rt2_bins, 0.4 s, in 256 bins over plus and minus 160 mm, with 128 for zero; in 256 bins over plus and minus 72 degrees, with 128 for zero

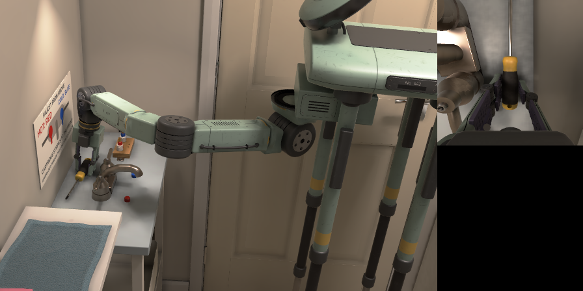R 845 -30 24, 14 -1 -99, 99 -3 14, 31. Camera 331 1394 954, 6 -87 -49, -99 -10 6

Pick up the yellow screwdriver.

0 127 127 186 128 128 128 215
